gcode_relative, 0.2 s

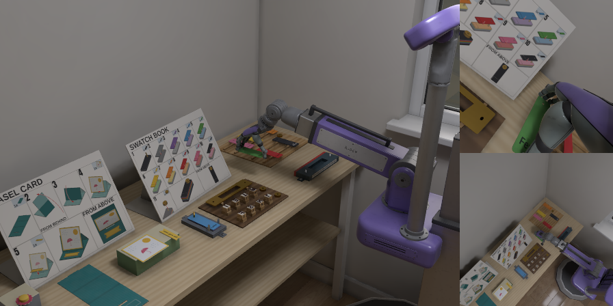R 663 66 109, -3 0 -100, 100 -1 -3, 93, tips 16 -18 118, 21 109 115, 4 112 119, -13 110 117, -28 103 98. Base. Camera -493 1775 1135, 53 -72 -45, -81 -59 0

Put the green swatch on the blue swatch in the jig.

G91 G1 X-7.9 Y46.1 Z0.3 A0.0 B0.1 C0.2 S93.1
